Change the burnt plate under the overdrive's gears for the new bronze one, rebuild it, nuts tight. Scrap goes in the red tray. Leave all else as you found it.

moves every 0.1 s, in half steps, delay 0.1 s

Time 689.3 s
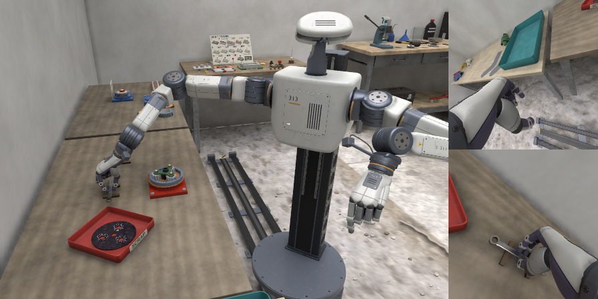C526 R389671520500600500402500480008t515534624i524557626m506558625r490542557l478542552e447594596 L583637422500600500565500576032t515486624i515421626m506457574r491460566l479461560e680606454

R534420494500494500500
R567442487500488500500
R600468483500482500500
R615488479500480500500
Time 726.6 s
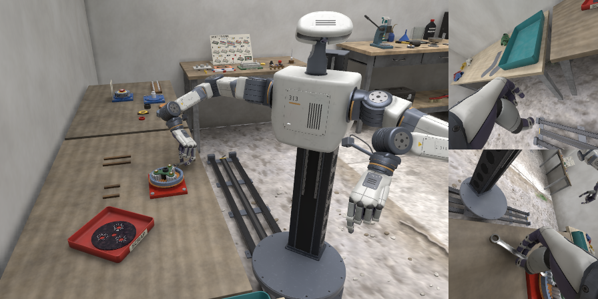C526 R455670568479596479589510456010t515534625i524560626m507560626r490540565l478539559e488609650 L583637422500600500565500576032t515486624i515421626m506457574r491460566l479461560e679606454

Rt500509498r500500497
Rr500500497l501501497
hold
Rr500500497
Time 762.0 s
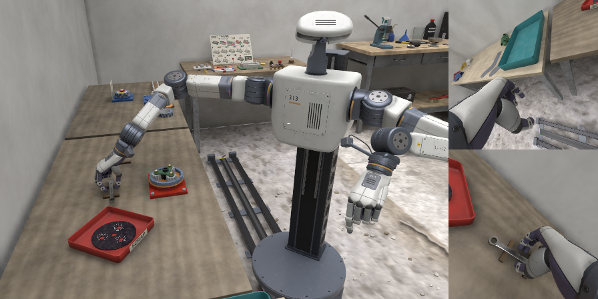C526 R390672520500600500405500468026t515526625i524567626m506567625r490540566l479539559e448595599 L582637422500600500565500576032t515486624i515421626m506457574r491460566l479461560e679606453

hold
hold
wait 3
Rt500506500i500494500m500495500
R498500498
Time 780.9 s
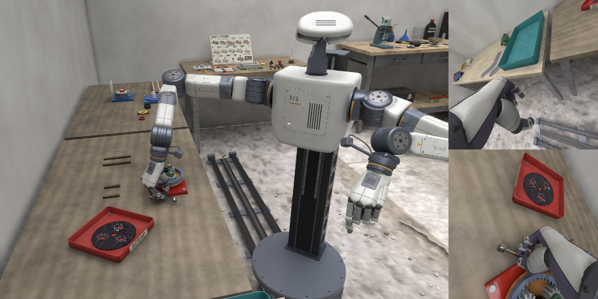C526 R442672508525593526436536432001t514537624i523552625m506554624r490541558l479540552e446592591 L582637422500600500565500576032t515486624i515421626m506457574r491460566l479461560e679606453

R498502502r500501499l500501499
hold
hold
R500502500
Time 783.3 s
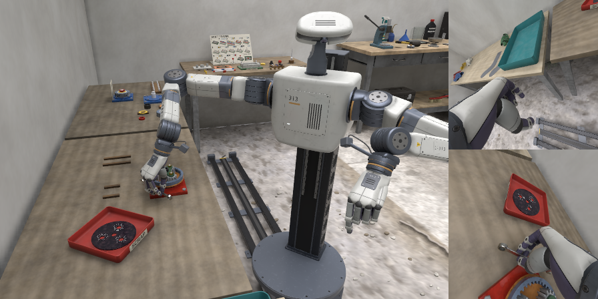C526 R440667505511599512430516430000t515538624i524553625m505554624r490543556l478542551e448593597 L582637422500600500565500576032t515486624i515421626m506457574r491460566l479461560e679606453

Rt502513496m500493496
hold
hold
R494498501498504502500
R486498502495508503500
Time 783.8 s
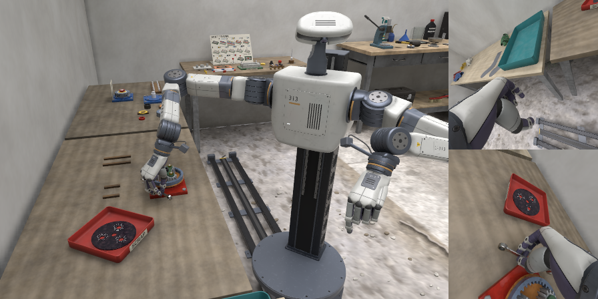C526 R440667505511599512430516430000t515538624i524553625m506554624r490543556l478542551e448593597 L582637422500600500565500576032t515486624i515421626m506457574r491460566l479461560e679606453

R471498503493514507500
R457496505490520509500
R444496505488526512500
R440496506487528514500
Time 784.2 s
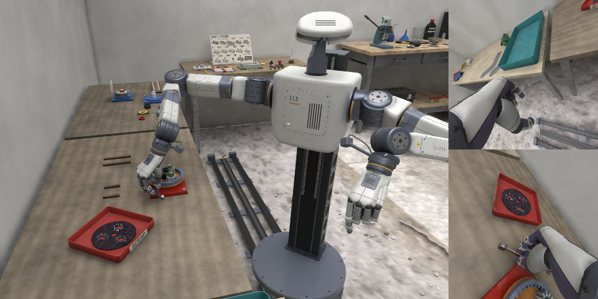C526 R433666505508600505423509437000t515538624i524553625m506554624r490543556l478542551e448593599 L582637422500600500565500576032t515486624i515421626m506457574r491460566l479461560e679606453

R438496508487530514500
R437496510487530516500
R437496510487530516500
R439498512489530518500e501500496
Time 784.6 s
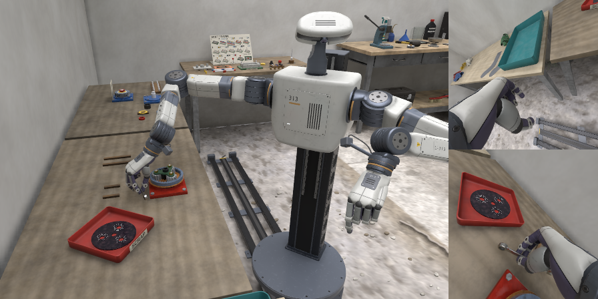C526 R420665507498600496411496454000t515538624i524553625m506554624r490543556l478542551e448594600 L582637422500600500565500576032t515486624i515421626m506457574r491460566l479461560e679606453

R439500514491530519500e497498491
R442500517490528521500e497500491
R444502519492528521500
R444502521492528523500
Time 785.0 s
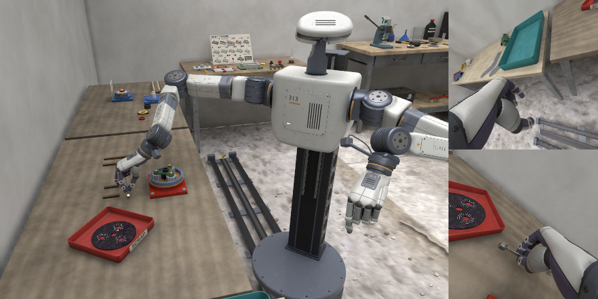C526 R408665509483598490405481474000t515538624i524553625m506554624r490543556l478542551e448594599 L582637422500600500565500576032t515486624i515421626m506457574r491460566l479461560e679606453

R442504520494528523500
R443504523494528523500
R448504519496526522500
R454506519497524520500
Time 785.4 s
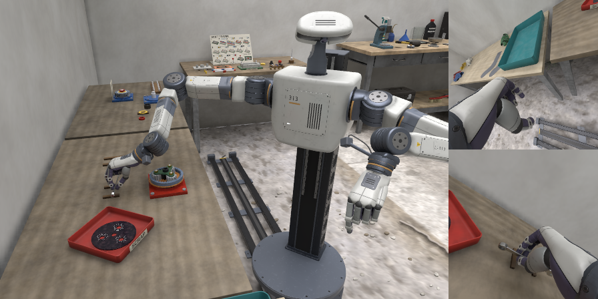C526 R396666514467594491406466493000t515538624i524553625m506553623r490543556l478542551e447596596 L582637422500600500565500576032t515486624i515421626m506457574r491460566l479461560e679606453

R467514513500518514500
R481522507501510508500
R493522503
R498518500
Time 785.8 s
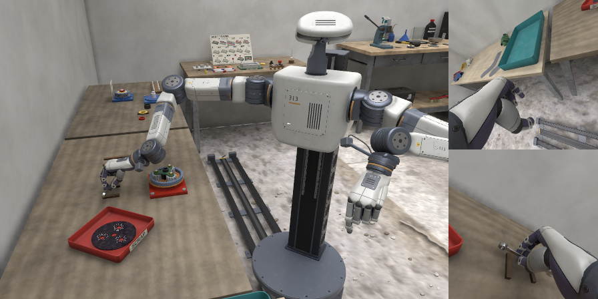C526 R389669516458591494409458503000t515538624i524553625m506553623r490543556l478542551e447598592 L582637422500600500565500576032t515486624i515421626m506457574r491460566l479461560e679606453

R500510502
hold
hold
hold
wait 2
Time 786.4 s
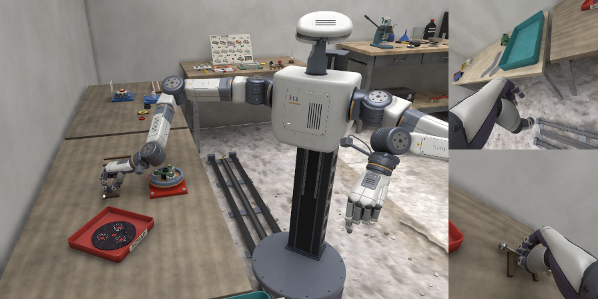C526 R389671516458591494409458503000t515538624i524553625m506553623r490543556l478542551e446598591 L582637422500600500565500576032t515486624i515421626m506457574r491460566l479461560e679606453

hold
R502502498
hold
R504504501
R504504501
R502506500
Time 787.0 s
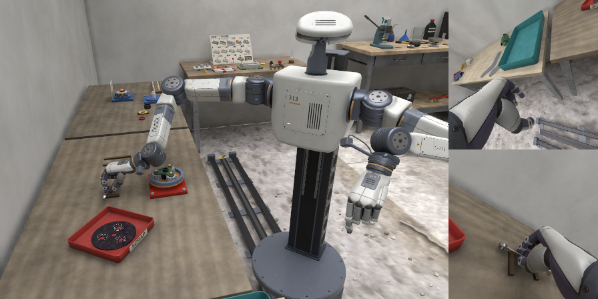C526 R390671516458591494409458503000t515538624i524553625m506553623r490543556l478542551e446599590 L582637422500600500565500576032t515486624i515421626m506457574r491460566l479461560e679606453

hold
R500502500t501512496
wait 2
Rt500506498i500497499m500497498
Rt500501500i500499500m500500501
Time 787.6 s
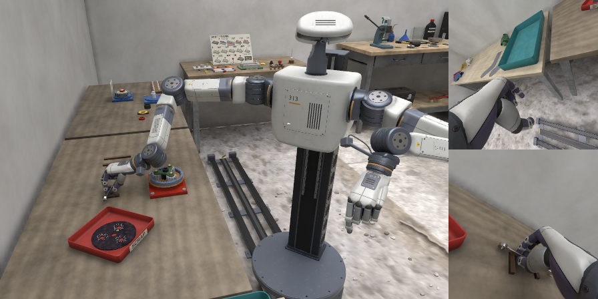C526 R390672516458591494409458503000t515538624i524553625m506553623r490543556l478542551e446599590 L582637422500600500565500576032t515486624i515421626m506457574r491460566l479461560e679606453

Rt500498500i500502500m500502500
Rt500496500i500504500m500504500
Rt500493499i500511500m500509500r500499502l500499501
Ri500509500m500507501r500496503l501497503
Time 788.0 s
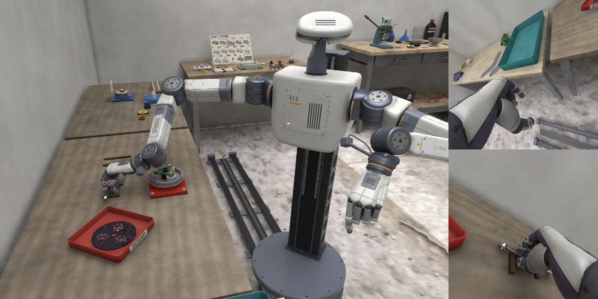C526 R390672516458591494409458503005t515535625i524555625m506555624r490543556l478542551e446599590 L582637422500600500565500576032t515486624i515421626m506457574r491460566l479461560e679606453

Rt500497500r500499505l501498505
Rm500502501r500499504
Rr500501505l500500502
R502500500l500500502
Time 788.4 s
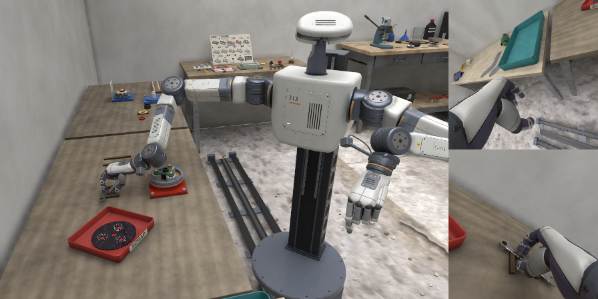C526 R390672516458591494409458503018t515530624i524563625m506562625r490541561l479539555e446599590 L582637422500600500565500576032t515486624i515421626m506457574r491460566l479461560e679606453

Rr500500503
R504498501l500500502
R504498501r500500502
R506498499r500499501l500500502
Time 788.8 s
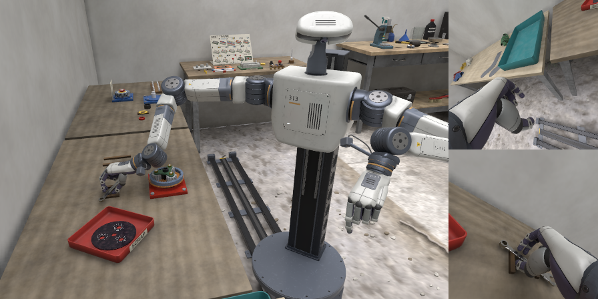C526 R390672516458591494409458503018t515530625i524564625m506563625r490541564l478539557e446599590 L582637422500600500565500576032t515486624i515421626m506457574r491460566l479461560e679606453

R506498499r500499501
R508498499l501500501
R510498500
R510500500
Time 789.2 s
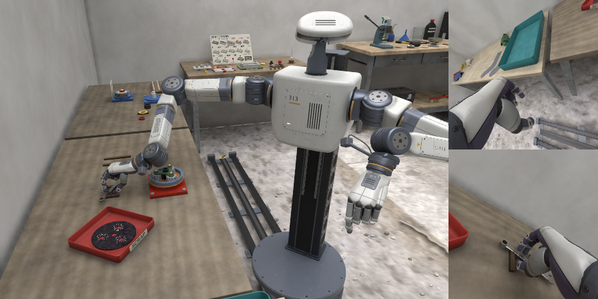C526 R392672516458591494409458503018t515530624i524564625m506563625r490540566l478539559e446599591 L582637422500600500565500576032t515486624i515421626m506457574r491460566l479461560e679606453

hold
R504502501t501499500
hold
hold
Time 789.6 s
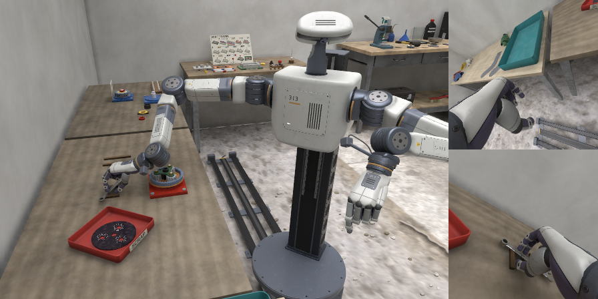C526 R393671516458591494409458503017t514531624i524564625m506563625r490540566l479539559e446599591 L582637422500600500565500576032t515486624i515421626m506457574r491460566l479461560e679606453

R500500500
Rt502498500
hold
hold
Rt501497501
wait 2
R500492500
R500486500500502500500
R495480503499504492500t502498501
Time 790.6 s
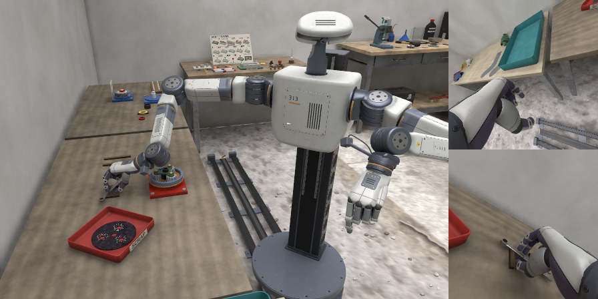C526 R393671516458591494409458503018t515530624i524564625m506563625r490540566l479539559e446599591 L582637422500600500565500576032t515486624i515421626m506457574r491460566l479461560e679606453

R490480509501508482500t500501500
R485486514503512472500
R485492514504514466500
R485498516502514462500
